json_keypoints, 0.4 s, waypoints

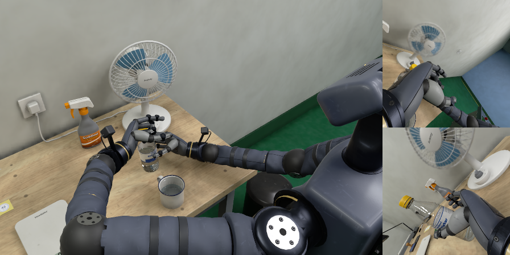R 696 105 952, 21 97 8, 98 -21 0, 85, tips 15 -7 124, 21 98 124, 5 88 124, -12 86 122, -27 97 106. L 537 145 1173, -33 -94 -9, -94 33 0, 40, tips 16 -9 124, 15 -84 125, 6 -44 74, -10 -40 66, -21 -39 59. Camera -119 570 1849, 59 -47 -66, -62 -78 0
{"right": {"points": [670.2, -11.6, 942.3, 644.3, 116.4, 952.5, 746.7, 94.2, 952.2], "thumb": [14.8, -7.1, 123.9], "index": [20.5, 97.5, 124.3], "middle": [4.7, 88.0, 124.5], "ring": [-12.0, 85.6, 122.3], "little": [-27.4, 96.7, 106.2]}, "left": {"points": [576.5, 258.2, 1183.3, 508.6, 155.4, 1172.8, 565.5, 135.5, 1172.5], "thumb": [15.6, -8.9, 124.4], "index": [15.2, -84.4, 125.2], "middle": [6.1, -43.8, 74.1], "ring": [-10.3, -40.2, 66.2], "little": [-21.4, -38.7, 59.3]}}

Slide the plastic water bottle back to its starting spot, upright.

{"right": {"points": [656.9, -70.8, 959.2, 630.0, 57.2, 969.7, 733.8, 35.0, 969.6], "thumb": [14.9, -4.2, 124.2], "index": [20.7, 97.9, 124.9], "middle": [4.1, 97.7, 124.8], "ring": [-12.0, 97.6, 121.8], "little": [-27.8, 98.7, 105.0]}, "left": {"points": [573.1, 300.4, 1202.5, 504.8, 197.8, 1192.1, 561.5, 177.7, 1191.9], "thumb": [15.7, -9.1, 124.1], "index": [15.2, -84.2, 125.2], "middle": [6.7, -43.7, 74.1], "ring": [-10.4, -40.3, 65.7], "little": [-21.1, -38.7, 59.3]}}
